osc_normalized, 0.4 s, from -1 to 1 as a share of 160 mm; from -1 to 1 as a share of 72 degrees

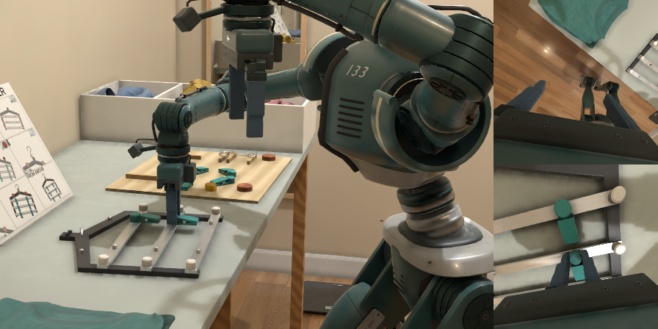R 402 -232 31, 0 -1 -100, -30 -96 1, 23. L 369 331 346, 0 0 -100, 0 -100 0, 110. Base. Camera 585 1377 556, -20 -95 -25, -98 20 2

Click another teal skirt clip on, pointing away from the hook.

[-0.001, -0.002, 0.100, 0.000, 0.000, 0.000, 0.76, 0.000, 0.000, 0.000, 0.000, 0.000, 0.000, -1.00, 0.000, 0.000, 0.000]
